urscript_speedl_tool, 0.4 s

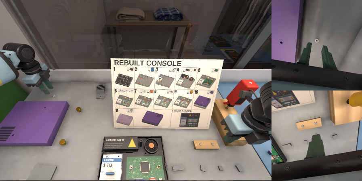R 310 409 157, 0 100 0, 100 0 2, 0. L -448 458 427, 0 100 0, 0 0 100, 27. Base. Head 0 48. Camera 521, 0 74 68, 100 0 0

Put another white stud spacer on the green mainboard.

speedl(in_tool([0.000, 0.000, 0.000, 0.00, 0.00, 0.00]), a=5) # right
rq_move(251) # right
speedl(in_tool([-0.001, 0.001, 0.052, 0.00, 0.00, 0.00]), a=5) # left
rq_move(192) # left
set_base([0.000, 0.000, 0.000])
set_head([0.00, 0.00])
